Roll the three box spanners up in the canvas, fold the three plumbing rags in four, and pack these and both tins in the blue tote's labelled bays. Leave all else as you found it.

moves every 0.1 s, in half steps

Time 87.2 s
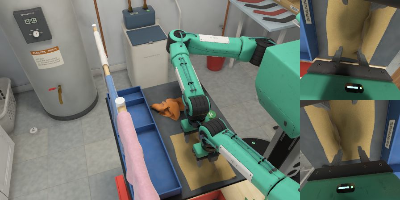C545 R538720400500600500404500471047e528655492 L546721371500600500596500529043e598653295

R457504488 L457504488
R459502487500500503497 L457502488498500501497
R460504489 L457504488
R460508489500500500497 L458508490
R467518491 L467518491
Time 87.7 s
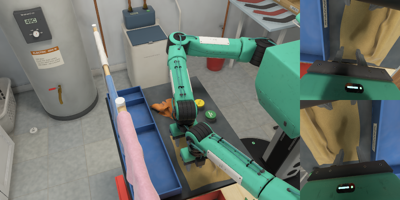C545 R527722397500600500404500471041e528656489 L535723367500600500596500529040e595656298

R481532495498500501497 L481530495501500502500e489512509
R492532499 L493532498
R498522501 L500522500
R501510502 L501512502
R503504500
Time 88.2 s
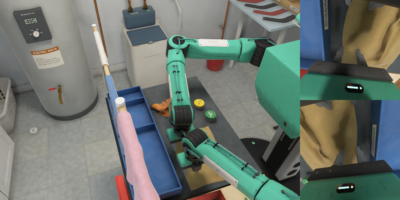C545 R525728396500600500404499471038e528660489 L533730367500600500596500529040e594658298

hold
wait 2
R501498502 L500498500
R498500501 L499500498500500500497
R497502500 L496502498
R494502499500500500497 L493502498
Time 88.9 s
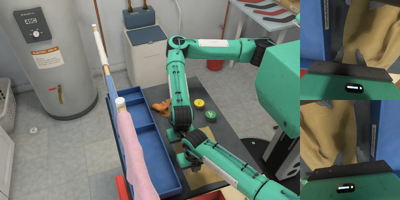C545 R524729396499600500404499471038e528661489 L532730366500600500596500529037e593659298

R493502498500500500497 L492502499
R494502499 L492502499
R497502500 L494502499
L497500500
R500500500
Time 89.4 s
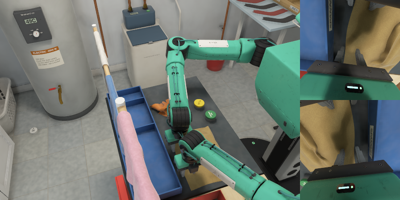C545 R523730396500600500404500471035e527661488 L530731366500600500596500529037e593660299

hold
hold
hold
R503500500 L501502502
R503506500 L501506502
R501508502 L500508500
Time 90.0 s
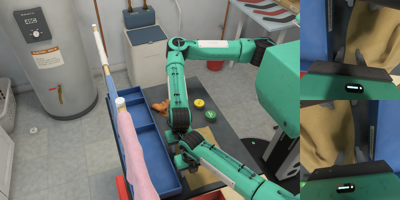C545 R523731396500600500404499471035e527662488 L530732366500600500596500529037e592660299

R501506502 L500506500
L503506500
hold
R501506502500500500497 L503504500500500500496
R503504503
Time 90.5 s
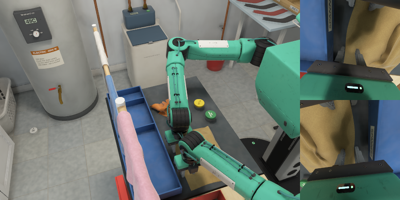C545 R523731396500600500404500471032e527662488 L530732366500600500596500529035e592660299

R504504502501500502495 L504504502498500501493
R504504502 L504504502
R504504502500500500496 L506504501500500500495
R505502503500500500500 L507504502
R505504503501500502496 L507504502500500500497
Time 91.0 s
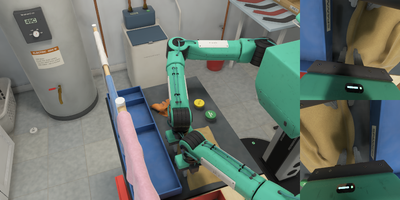C545 R524731396500600500404500471019e527662488 L531732366500600500596500529020e592660299

R505504503
R505502503500500500496 L506502501500500500495
R505504503 L507502502
R504504502500500500497 L507504502500500500497
R505504503 L507504502
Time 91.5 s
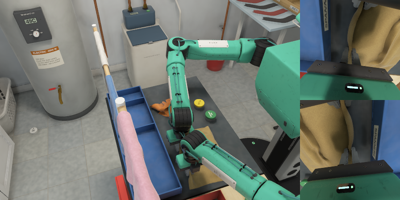C545 R525731396500600500404500471012e527662488 L532732366500600500596500529012e593660299

R505502503500500500497 L506504501500500500497
R505504503 L507504502
R504504502500500500497 L507504502500500500497
R507504502
L506502501
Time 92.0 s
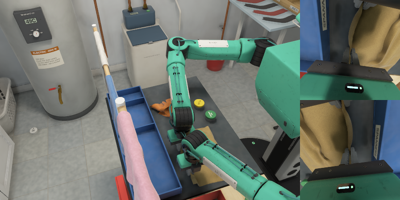C545 R526731396500600500404500471007e527662489 L533732367500600500596500529007e593660298

R505504503 L507504502
R505504503 L507504502
hold
hold
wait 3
R503498503500500503500 L504498502500500503500
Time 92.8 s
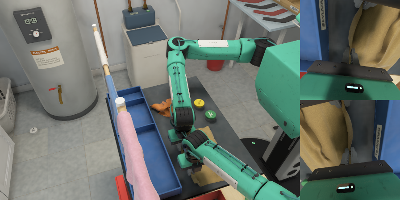C545 R526731397500600500404500471007e527662489 L533732367500600500596500529007e593660298

R503494503501502504500 L507492502498500504500
R505482503499502508500 L511480504498500507500
R508470504497500513500 L512470506496500511500
R511466504497500513500 L515466506496500514500
R514468504497500513500 L515468506497500513500
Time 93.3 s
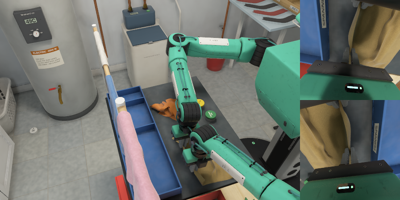C545 R528726397492600498404492472007e528658490 L536727368492600497595508529007e596657297

R514470504496500511500 L515470506497500513500
R517470505496500511500 L518470506496500511500
R518470506496500511500 L521470506496500511500
R522472508498500510500 L521472506498500510500
R523472507498500510500e504476502 L523474507496500508500e509480495
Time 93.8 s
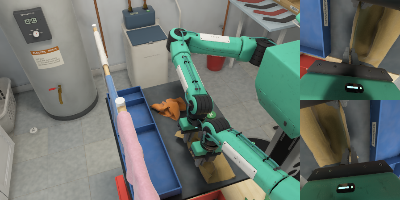C545 R533717399481598495406480472007e529653493 L541719369481598495594520528006e599652294

R523474507499500508500 L523474507496500508500e507478499
R525476508499500508500 L525476508498500507490
R526476510498500507500 L526478507498500507500
R528478509498500507500 L529478507498500507500
R528480509498500507500 L530480509498500507500
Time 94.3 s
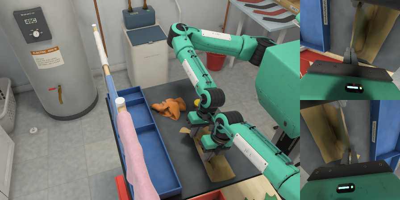C545 R539712401474596493408473473007e530647493 L547713371474596492592527527002e602648293

R530484509498500507500 L530484509498500507500
R532488510499500506500 L530488509498500507500
R534490511499500506500 L532490510
R533490509499500506500 L534492511498498504500
R533492509498500504500 L534494511497500505500
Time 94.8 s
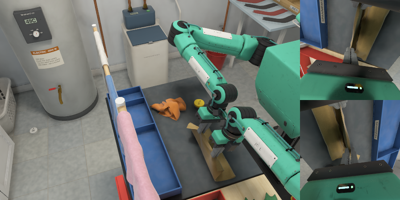C545 R548709403468594492409467473007e531644493 L556710374469595491590532528002e603645293

R534496511498500504500e503488495 L534496511498500504500
R534500511 L534498511500500503500
R534502511 L534502511e501492502
R534506511 L534506511
R533510512 L534510511
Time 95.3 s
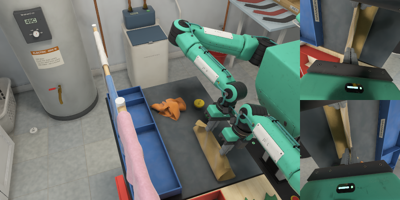C545 R556710405467594491410466473007e531642491 L564711376467594490590534527002e603643293

R532512510 L532514510
R532516510 L530516509
R530520509 L528518509
R528522509 L528522509
R525524508 L525524508
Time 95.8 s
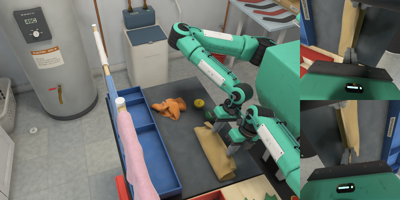C545 R564715408467594491410466473007e530644488 L572716379467594490590534527002e601646294

R522526508 L522526508
R521528506 L521528506
R518528506 L518528506
R514522504 L513522503
R508512504 L507512502
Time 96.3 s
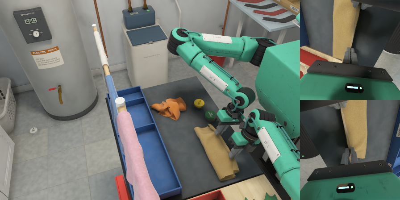C545 R568722409467594491410466473007e530648484 L576723380467594490590534527002e598650295

R504504502 L504504502
R501500502
hold
hold
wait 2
R504502502500500497500 L504500502500500497500
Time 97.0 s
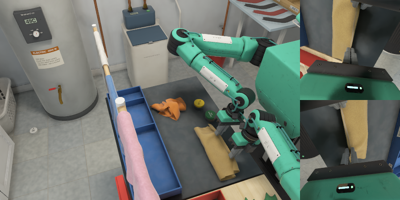C545 R568722409467594491410466473007e529649484 L576724380467594490590534527002e598651296

R508506504502500490505 L507502502502500490510
R511510504504500486500 L508506504503500485507
R512510506505500483507 L511506504505500483507
R514506504505500483500e497510513 L512504506505500483500
R513500503505500483511e499506511 L511500504505500483512
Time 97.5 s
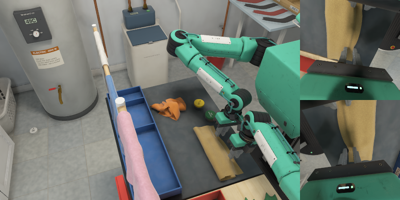C545 R571725410480598495406480472029e529652486 L578725381481598494594520528029e599652294

R510492502504500486500 L511492504504500486500e506494495
R508486504503500487508 L510486502503500487508
R507478502501500489500 L507478502504500489500
R504476502502500490511 L501476502504500492511
R494478499504500492500 L492478499502500493500
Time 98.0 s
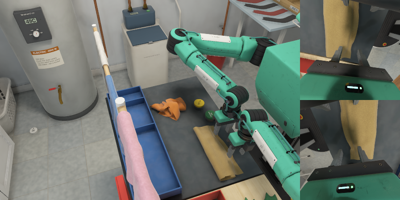C545 R572720410491600498405491472049e529651489 L579721381491600497595510529049e601650293

R485484497502500493511 L486484496502500493511
R478490495501500494500 L481488495502500493500
R478492495502500496511 L478492495501500494511
R478494495502500496500 L478494495501500494500
R479494494501500494510 L479494494502500496510
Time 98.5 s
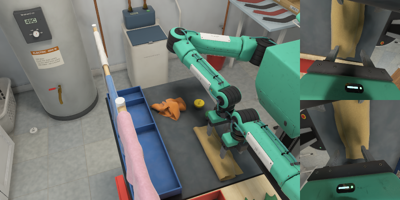C545 R566718408496600499404496472080e529652492 L573718379497600499596503529080e602650292

R478494495501500494500 L478492495502500496500
R479494496502500496504 L478492495502500496504
R485494497502500496500 L485494497500500497500
R490496498 L492496499
L497498500
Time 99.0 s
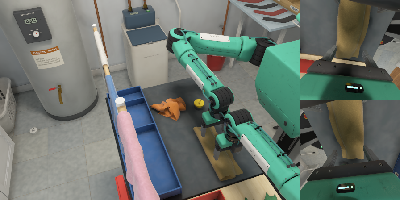C545 R561717407500600501404500472085e529653493 L569717378499600500596501529085e602651292

R500498500 L500498500500500500500
hold
hold
R500502500 L498502501
R497506500500500500506 L496506501500500500506
R492514499 L492514499
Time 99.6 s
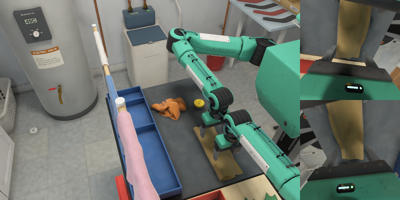C545 R561717407500600501404500471091e528653493 L568718378500600500596500529091e602651292

R486520498500500500504 L487520497500500500504
R485524497 L486524496e495506504
R487524497 L487524497e494508505
R493524498 L492524499
R497526500e499510496 L497526500
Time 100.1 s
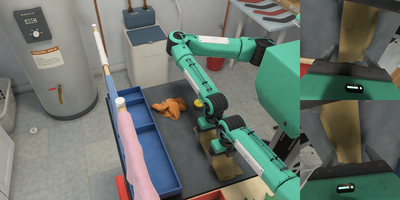C545 R557724406500600501404500471095e528657493 L565724377500600500596500529095e600654293

R500528500 L500528500
R501526502 L500526500
R501520502 L500518500
R501512502 L503512500
hold
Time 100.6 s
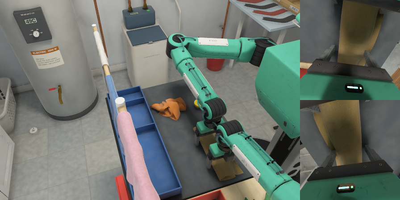C545 R557730406500600501404500472095e528660492 L565731376500600500596500529095e600658293

hold
L501498502
hold
hold
R501500502
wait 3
R503500503500500500493 L501498502500500500493
R504500502 L504498502
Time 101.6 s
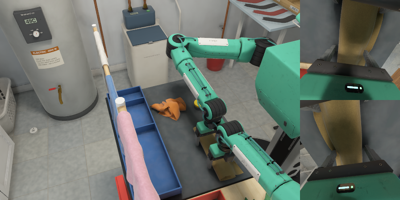C545 R557730406500600501404500471088e528660492 L565731376500600500596500529088e600658293

R503498500500500500493 L504498502500500500493
hold
R501498502498500501496 L500498500500500500496
hold
hold
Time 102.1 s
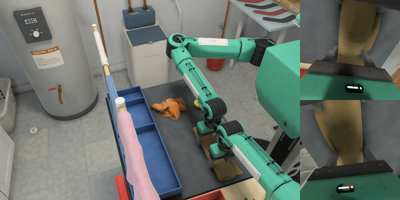C545 R557730406500600500404500471077e528660493 L565731376500600500596500529077e600658293

hold
R501498502500500500493 L501500502500500500493
hold
R501498502500500500497 L501498502500500500497
hold
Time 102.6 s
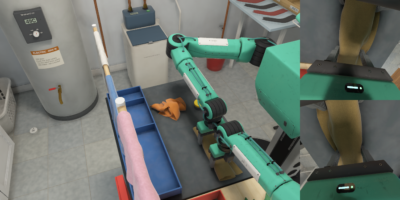C545 R557730406500600500404500471067e528660493 L565731376500600500596500529067e600658293

R500500500500500500494 L503498500498500501494
hold
L501498502500500500500
R503498500
R503498500501500502493 L501498502500500500493
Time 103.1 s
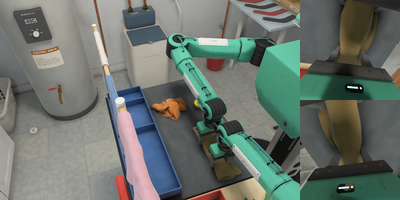C545 R557731406500600500404500471061e528661493 L565731376500600500596500529061e600658293

hold
R501498502500500500493 L501498502500500500493
hold
R501498502500500500493 L501500502500500500493
R501500502
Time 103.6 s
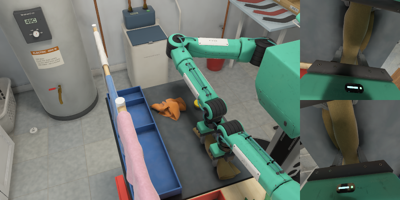C545 R557730406500600501404500472042e528660492 L565731377500600500596500529043e600658293

R503500500500500500493 L503500500500500500493
hold
R501498502500500500493 L501498502500500500493
hold
L500498500
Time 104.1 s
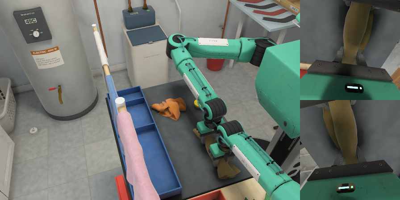C545 R557730406500600501404500472038e528660492 L565731377500600500596500528038e599658293

hold
hold
hold
R501494502 L501494502
R501488504 L500488503
R499478506498500501500 L499478506
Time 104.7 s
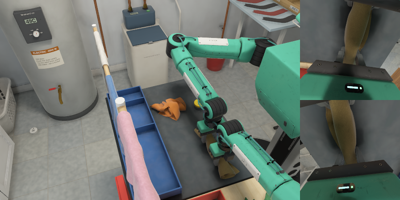C545 R557729406499600501404500472032e528660492 L565729377500600500596500528032e600657293

R495468507499500498493 L498472507500500500493
R492464506 L495468507
R491466505498498501493 L491468505498500501493
R487468500498498504500 L486470501498500504500
R482468497498500510493 L480470498498500510493
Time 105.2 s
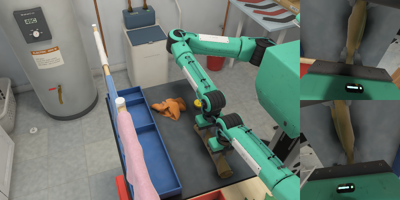C545 R554721407498600499404498471020e528656496 L562722377498600499596502528019e599654294

R478468495496500511500 L478470495497500513500e504476502
R478470495496498511500 L475470494496500511500
R477472493498498510500 L475472494496500511500
R477474493498500510500e504476499 L475474494496500511500
R485480494496500508500e504480499 L481480495498500510500
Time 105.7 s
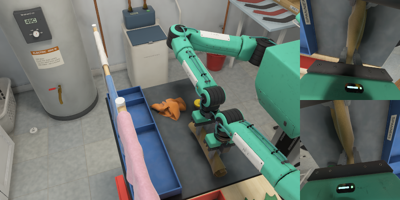C545 R547714405488599496405488472020e529650496 L555715376489599496595512528019e600649295

R492486496498498507500e501492502 L490486498
R497492500 L497492500
hold
hold
L501498502
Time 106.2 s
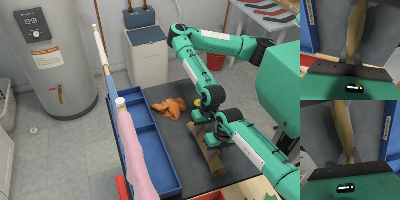C545 R546713405486599496405485472020e530649496 L554714375487599496595513528019e600648295

hold
hold
hold
hold
hold
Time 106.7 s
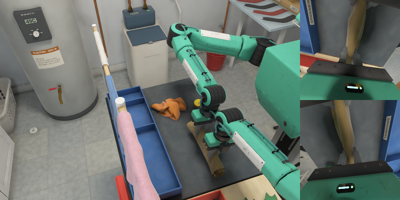C545 R546713405486599496405485472020e530649496 L554714375487599496595513528019e600648295

hold
hold
hold
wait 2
R496494501 L496492501500500503500
R487488500 L486488501
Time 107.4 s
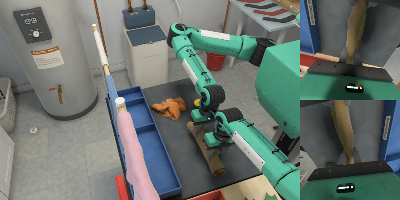C545 R545712405486599496405486472020e530649496 L553714375486599496595514528019e600648295

R473478499500500503500 L472480500498500504500
R460472499498500504500 L459472500498500507500
R456468500497498505500 L453468499
R455468498498498507500 L453468499499500506500
R453470496 L453470499498500507500
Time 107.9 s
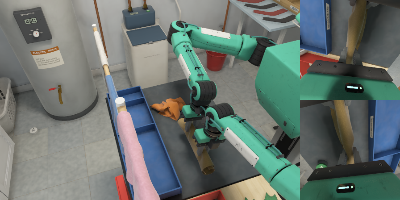C545 R534706404482598495406481472020e530647499 L542707375483598495594518528019e598646297

R452474495499498506500 L452472498498500507500
R451478496498498507500e503492503 L451478496498500507500e487490516
R449482495498500507500e500494500 L448484496498500507500e487492516
R448488493498500507500e499500496 L448488493499500508500
R447494489e498504494 L447492491499500508500
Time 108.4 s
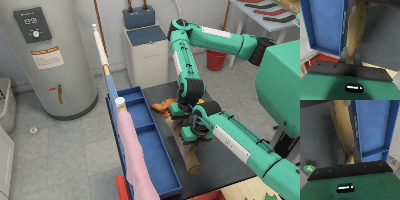C545 R520702402477597493407476473020e531645499 L528703373478597493593524528019e594644301

R447496489499498506500 L446494490498500507500
R447496489498498507500 L446494490498500507500
R448494490498498507500 L447494491498500507500
R448494490498498507500 L447494491498500507500
R448496490 L448494490499500508500
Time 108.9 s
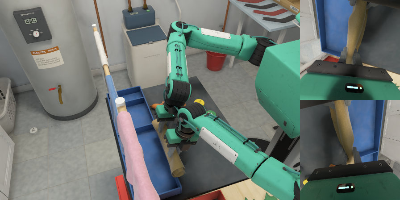C545 R505701400472596492408471473020e530647497 L513703370473596491592528527019e590645305

R449498487499498506500 L448496490e484504518
R449498487499498506500 L447498489499498506500
R449498487498498504500e498504478 L447498489499498506500
R450500486498498504500 L449498487499500506500
R452500485 L450500486499500506500
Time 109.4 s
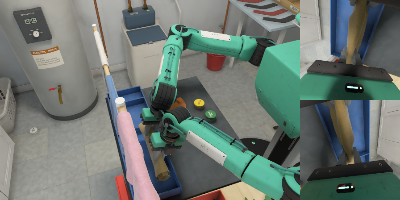C545 R491702396469595491409468473020e530648493 L498703366470595491591532527019e586647310

R451504483500498503500 L450502486
R453508484500498503500 L450506486498500504500
R457518485498500504500 L456518487498500504500
R466530489 L464528490e482520519
R475540492 L474538493e485520517
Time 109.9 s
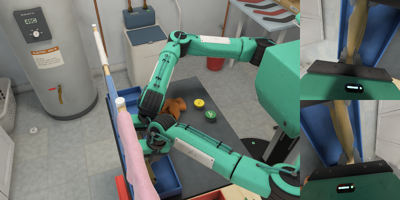C545 R479707392467594490410466474020e529653486 L486709363468594490590534527019e581651315

R485544494501498502500 L483542495
R495536497e498520488 L492534499
R499522498e498510488 L497518500
L500506500
R504500499
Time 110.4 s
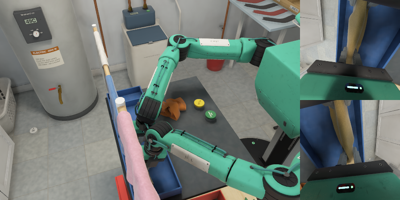C545 R476714392467594490410465474020e528656484 L484716362468594490590534527019e580655317

hold
hold
hold
hold
hold
R504498499
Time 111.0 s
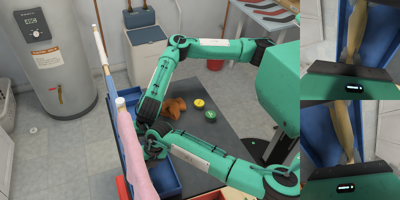C545 R476714392467594490410465474020e528656484 L484716362468594490590534527019e580655317

R504500499 L503496500
R506502501498498501500 L504500502500500503500
R508504501500498503500 L505504503
R508506501500498503500 L505504503501500504500
R508508501 L507504502
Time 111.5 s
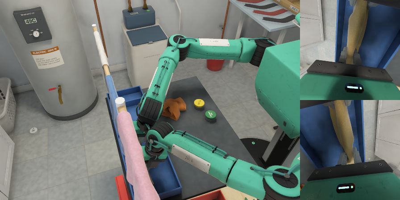C545 R477716392465593490410464474020e528657485 L485717362466594490590535527019e580656316

R508508501500498503500 L507506502498500504500
R508508501 L507506502
R511506501500498503500 L508504504498500504500
R511504501498498504500 L508502504499500506500
R513504503498498504500 L508500504499500506500
